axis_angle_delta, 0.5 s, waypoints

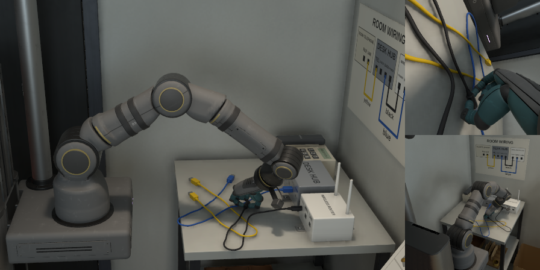R 475 47 0, 16 39 -91, -92 38 0, 2, tips 15 28 90, 15 49 91, 6 36 59. Base. Camera 220 -1265 767, 9 92 -39, 100 -9 2

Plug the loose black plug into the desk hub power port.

position: 0.4 0.0 1.6; rotation: -0.04 0.04 -1.00 0.5; gripper: 0.0; thumb: 0.0 0.3 -0.2; index: 0.1 -0.3 -0.2; middle: 0.0 0.1 -0.3
base: 0.0 0.0 0.0
